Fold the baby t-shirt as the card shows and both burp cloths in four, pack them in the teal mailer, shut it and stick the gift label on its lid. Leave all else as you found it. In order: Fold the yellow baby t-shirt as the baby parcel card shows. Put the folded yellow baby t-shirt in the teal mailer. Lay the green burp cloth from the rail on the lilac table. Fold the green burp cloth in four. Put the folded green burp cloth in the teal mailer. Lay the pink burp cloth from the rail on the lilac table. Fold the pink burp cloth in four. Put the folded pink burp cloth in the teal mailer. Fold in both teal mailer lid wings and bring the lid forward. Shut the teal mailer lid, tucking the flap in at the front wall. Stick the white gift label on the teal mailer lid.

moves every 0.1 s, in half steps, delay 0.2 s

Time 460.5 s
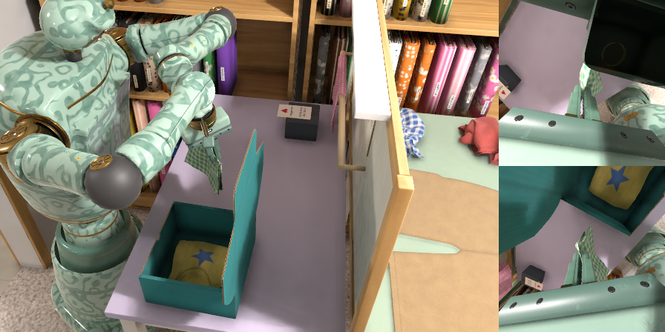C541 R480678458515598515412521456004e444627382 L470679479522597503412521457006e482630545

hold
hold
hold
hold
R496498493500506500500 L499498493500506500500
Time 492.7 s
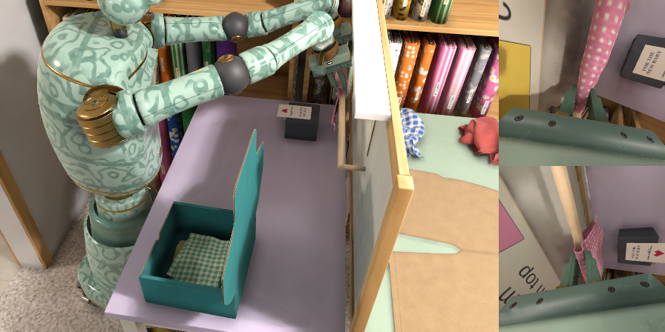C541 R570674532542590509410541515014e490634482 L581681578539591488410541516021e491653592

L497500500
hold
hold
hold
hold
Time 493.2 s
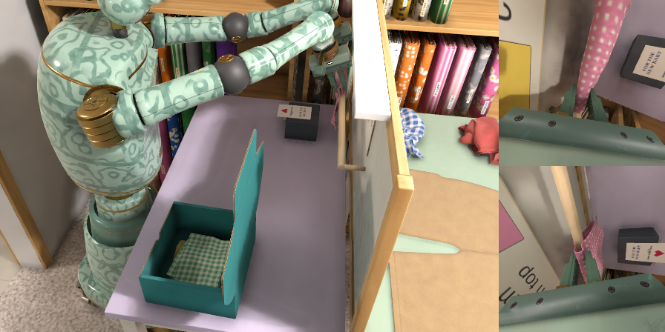C541 R570674532542590509410541515014e490634483 L581681578539591488410541516021e491654592

hold
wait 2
L497498500
L496494501
L494492500
L494490500
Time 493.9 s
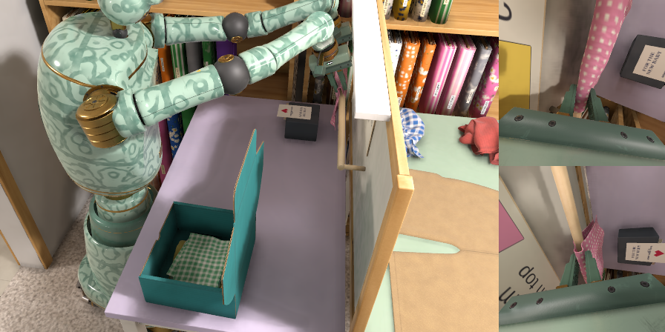C541 R570675532542590509410540515014e490634482 L581681578539591488410541516021e491654592

R497496500 L494490500
L494490503
L494490503
L494490503
L493490501
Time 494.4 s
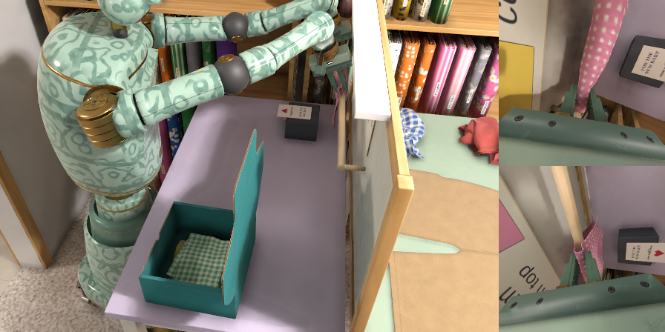C541 R570674532542590509410540515014e490634483 L580680578539591487410541516020e491653593

L493490501
L496490501
L496492501
L494492500
L496492501500500500497
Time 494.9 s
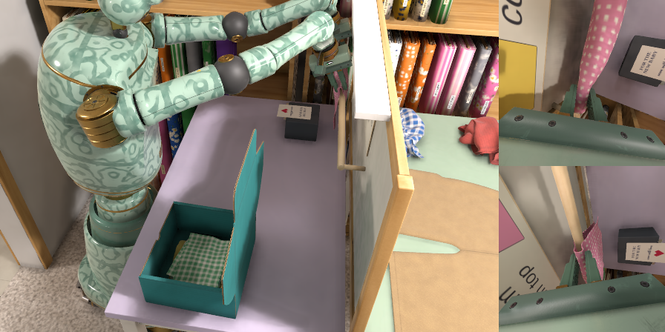C541 R570674532542590509410541515014e490634483 L580678578539591488410541516020e491653593

L496494501
L496494501
L496494501
L494492500
R497496500
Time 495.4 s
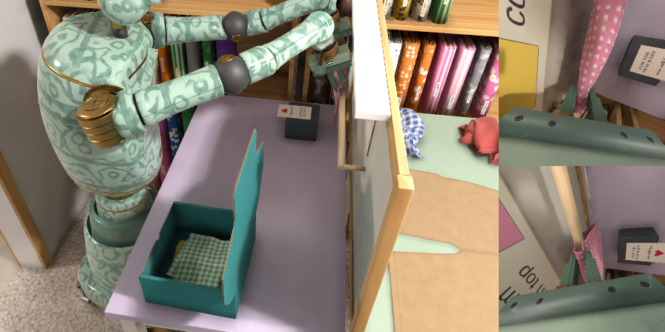C541 R570674532542590509410540515014e490634483 L579677578539591487410541516020e490653593

R497496500 L497496500501500501497
R497494500 L497496500
L497494500500500500500
R496494499 L496494501500500500497
hold
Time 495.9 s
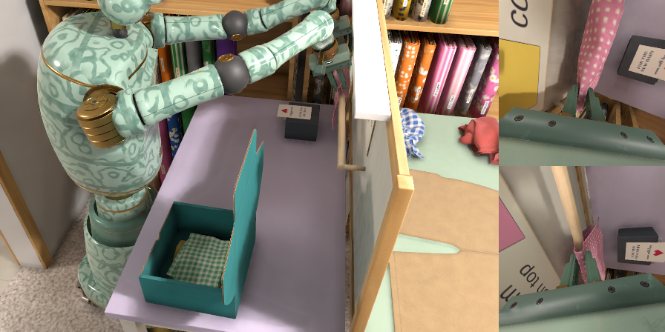C541 R569674532542590509410541515014e490634482 L579676578539591488410540516015e490653593

L497494500500500500497
R497496500 L497494500
R497494500 L497494500
L497494500
R497496500 L497494500
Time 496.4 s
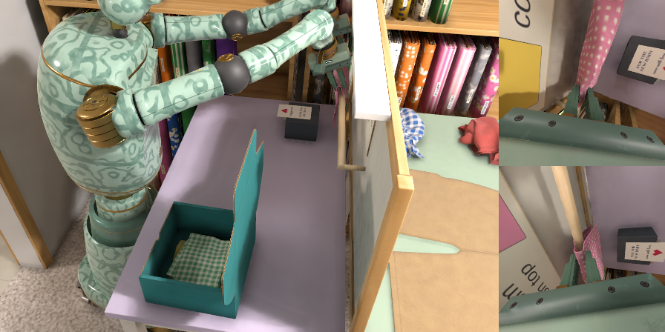C541 R569673532542590508410541515014e490633482 L578675579539591488410540516013e490652594

R497496500 L497494500
R496494499 L496494501
L496494501
L497496500
hold
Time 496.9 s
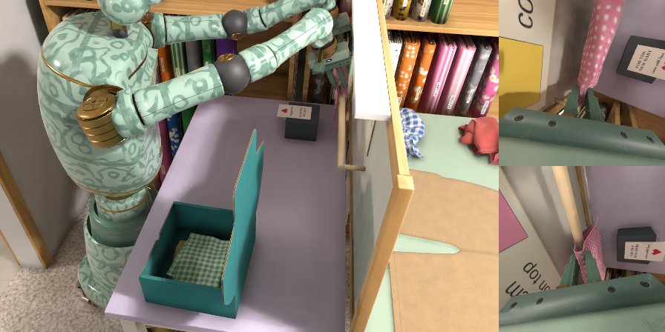C541 R569672532542590508410541515014e490633481 L578674579539591488410540516013e490652594

hold
hold
hold
hold
hold
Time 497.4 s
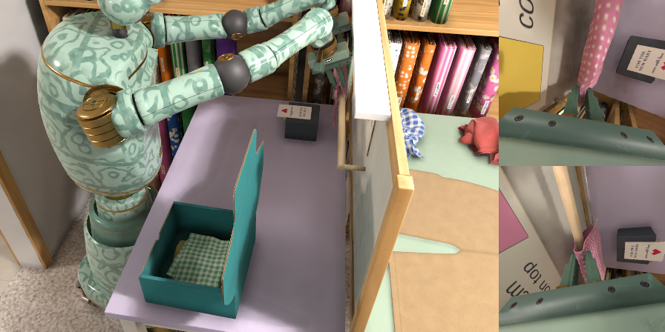C541 R569672532542590509410541515014e490633481 L578674579539591488410540516013e490652594

hold
hold
hold
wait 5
R499498499500500500493 L499498499500500500494
R499498499500500500493 L499498499500500500494
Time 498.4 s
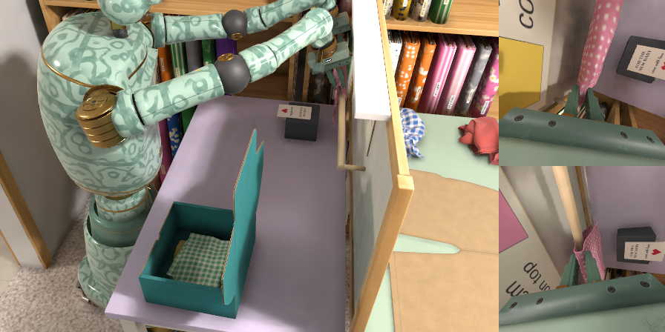C541 R569672532542590509410541515014e490633481 L578674579539591488410540516013e490652594

R499498499500500500495 L497498500500500500494
R499498501500500500494 L497498500500500500495
R499498501500500500495 L499498501500500500495
hold
L499498499
